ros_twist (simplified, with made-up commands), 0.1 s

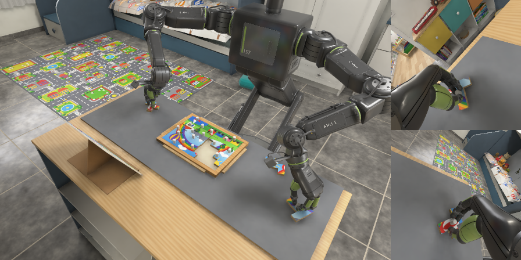R 430 -323 33, 1 0 -100, -40 -92 0, 19, tips 15 30 124, 24 64 125, 6 64 125, -10 40 66, -21 39 60. L 512 420 34, 0 0 -100, -27 -96 0, 5, tips 15 -36 124, 24 -56 126, 7 -56 126, -10 -40 63, -22 -39 57. Base. Camera 1093 455 732, -60 -47 -65, -63 78 3

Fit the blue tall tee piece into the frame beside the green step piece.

right_twist: {linear: {x: 0.000, y: 0.000, z: 0.000}, angular: {x: 0.00, y: 0.00, z: 0.00}}
right_gripper: {position: 0.019}
right_thumb: {thumb_x: 0.000, thumb_y: 0.000, thumb_z: 0.000}
right_index: {index_x: 0.000, index_y: 0.000, index_z: 0.000}
right_middle: {middle_x: 0.000, middle_y: 0.000, middle_z: 0.000}
right_ring: {ring_x: 0.000, ring_y: 0.000, ring_z: 0.000}
right_little: {little_x: 0.000, little_y: 0.000, little_z: 0.000}
left_twist: {linear: {x: 0.000, y: -0.001, z: 0.064}, angular: {x: 0.00, y: 0.00, z: 0.00}}
left_gripper: {position: 0.000}
left_thumb: {thumb_x: 0.000, thumb_y: 0.000, thumb_z: 0.000}
left_index: {index_x: 0.000, index_y: 0.000, index_z: 0.000}
left_middle: {middle_x: 0.000, middle_y: 0.000, middle_z: 0.000}
left_ring: {ring_x: 0.000, ring_y: 0.000, ring_z: 0.000}
left_little: {little_x: 0.000, little_y: 0.000, little_z: 0.000}
cmd_vel: {linear: {x: 0.000, y: 0.000}, angular: {z: 0.00}}
